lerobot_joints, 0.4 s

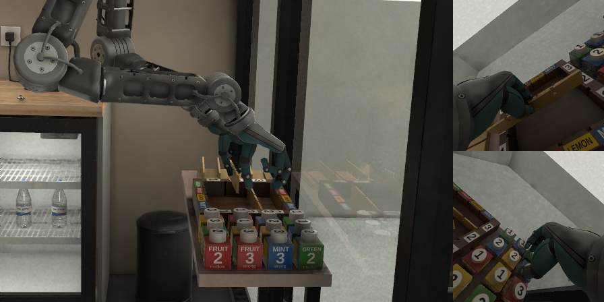R joints -31 22 3 119 22 -50 -3, 357 -303 166, 0 0 -100, 99 17 0, 42, tips 15 18 124, 24 75 125, 6 76 125, -10 40 66. L joints -9 16 -51 102 -30 -61 63, 332 11 110, 3 -5 -100, -100 1 -3, 0, tips 15 -39 124, 23 -54 125, 6 -54 126, -10 -43 56. Torso joints 610. Base. Camera 116 -1829 582, 10 97 -22, 99 -10 4
{"right_j1.pos": -31.3, "right_j2.pos": 21.7, "right_j3.pos": 3.4, "right_j4.pos": 118.6, "right_j5.pos": 22.1, "right_j6.pos": -49.7, "right_j7.pos": -3.0, "right_grip.pos": 44, "right_thumb_x.pos": 14.8, "right_thumb_y.pos": 18.0, "right_thumb_z.pos": 124.4, "right_index_x.pos": 23.8, "right_index_y.pos": 75.1, "right_index_z.pos": 125.4, "right_middle_x.pos": 6.4, "right_middle_y.pos": 75.6, "right_middle_z.pos": 125.2, "right_ring_x.pos": -10.0, "right_ring_y.pos": 40.1, "right_ring_z.pos": 66.1, "left_j1.pos": -8.6, "left_j2.pos": 15.6, "left_j3.pos": -51.4, "left_j4.pos": 102.0, "left_j5.pos": -29.5, "left_j6.pos": -60.8, "left_j7.pos": 63.5, "left_grip.pos": 0, "left_thumb_x.pos": 15.0, "left_thumb_y.pos": -39.3, "left_thumb_z.pos": 124.3, "left_index_x.pos": 23.4, "left_index_y.pos": -54.0, "left_index_z.pos": 125.0, "left_middle_x.pos": 6.4, "left_middle_y.pos": -54.2, "left_middle_z.pos": 125.6, "left_ring_x.pos": -10.1, "left_ring_y.pos": -42.7, "left_ring_z.pos": 56.2, "t1.pos": 610.4, "forward.pos": 0.0, "left.pos": 0.0, "turn_left.pos": 0.0}

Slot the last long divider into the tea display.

{"right_j1.pos": -31.4, "right_j2.pos": 21.7, "right_j3.pos": 3.4, "right_j4.pos": 118.7, "right_j5.pos": 22.2, "right_j6.pos": -49.7, "right_j7.pos": -3.0, "right_grip.pos": 44, "right_thumb_x.pos": 15.1, "right_thumb_y.pos": 18.6, "right_thumb_z.pos": 124.5, "right_index_x.pos": 23.8, "right_index_y.pos": 75.2, "right_index_z.pos": 125.4, "right_middle_x.pos": 6.0, "right_middle_y.pos": 75.4, "right_middle_z.pos": 125.2, "right_ring_x.pos": -9.9, "right_ring_y.pos": 40.4, "right_ring_z.pos": 66.5, "left_j1.pos": -8.7, "left_j2.pos": 13.8, "left_j3.pos": -52.6, "left_j4.pos": 100.3, "left_j5.pos": -31.4, "left_j6.pos": -61.1, "left_j7.pos": 64.5, "left_grip.pos": 0, "left_thumb_x.pos": 15.9, "left_thumb_y.pos": -50.5, "left_thumb_z.pos": 120.3, "left_index_x.pos": 23.0, "left_index_y.pos": -49.1, "left_index_z.pos": 123.4, "left_middle_x.pos": 6.2, "left_middle_y.pos": -48.9, "left_middle_z.pos": 123.1, "left_ring_x.pos": -10.1, "left_ring_y.pos": -42.3, "left_ring_z.pos": 56.4, "t1.pos": 609.5, "forward.pos": 0.0, "left.pos": 0.1, "turn_left.pos": 0.0}
